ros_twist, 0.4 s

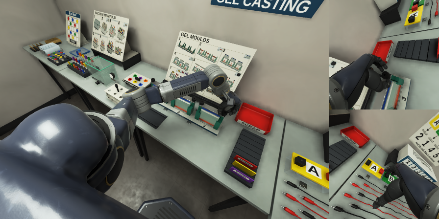R 452 -360 203, 0 0 -100, 100 0 0, 96, tips 15 -12 123, 21 106 124, 4 106 125, -13 107 122, -28 104 102. L 594 58 130, -1 1 -100, -72 70 1, 34, tips 15 -22 124, 24 -71 125, 6 -72 125, -10 -41 65, -21 -39 58. Base. Head 37 49. Camera 96 46 616, 52 40 -75, 60 -80 0

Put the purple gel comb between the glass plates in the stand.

right_twist: {linear: {x: 0.000, y: 0.000, z: 0.000}, angular: {x: 0.00, y: 0.00, z: 0.00}}
right_gripper: {position: 0.096}
right_thumb: {thumb_x: 0.000, thumb_y: 0.000, thumb_z: 0.000}
right_index: {index_x: 0.000, index_y: 0.000, index_z: 0.000}
right_middle: {middle_x: 0.000, middle_y: 0.000, middle_z: 0.000}
right_ring: {ring_x: 0.000, ring_y: 0.000, ring_z: 0.000}
right_little: {little_x: 0.000, little_y: 0.000, little_z: 0.000}
left_twist: {linear: {x: 0.000, y: -0.001, z: 0.029}, angular: {x: 0.00, y: 0.00, z: 0.00}}
left_gripper: {position: 0.029}
left_thumb: {thumb_x: 0.000, thumb_y: -0.006, thumb_z: 0.000}
left_index: {index_x: -0.003, index_y: 0.002, index_z: 0.000}
left_middle: {middle_x: 0.000, middle_y: 0.003, middle_z: 0.000}
left_ring: {ring_x: 0.000, ring_y: 0.001, ring_z: 0.003}
left_little: {little_x: 0.000, little_y: 0.003, little_z: 0.001}
cmd_vel: {linear: {x: 0.000, y: 0.000}, angular: {z: 0.000}}
head: {pan: 0.00, tilt: 0.00}
